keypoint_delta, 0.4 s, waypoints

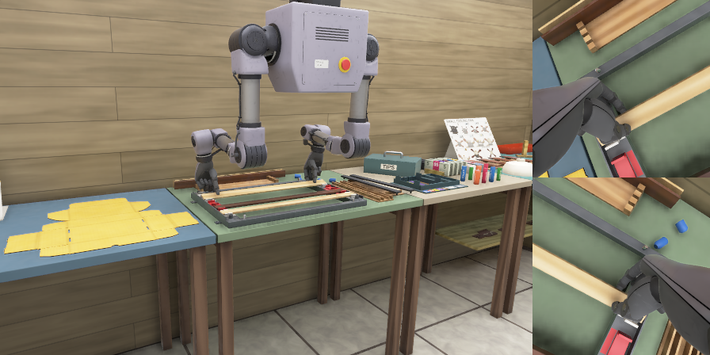R 213 416 1756, 10 81 -58, -38 57 73, 6, tips 15 32 124, 22 62 126, 5 44 65, -12 41 58, -27 39 52. L -199 416 1543, 40 81 -42, 38 -56 -74, 6, tips 15 -32 124, 22 -62 126, 5 -45 64, -12 -42 57, -27 -39 52. Base. Camera 462, 0 22 98, 100 0 0

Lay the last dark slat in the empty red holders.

R510490481490519519471525555t500486500i501512500m500500508r500499507l500499507 L510490481491519519472525557t500513500i501487499m500501509r500501507l500502507 B500500500
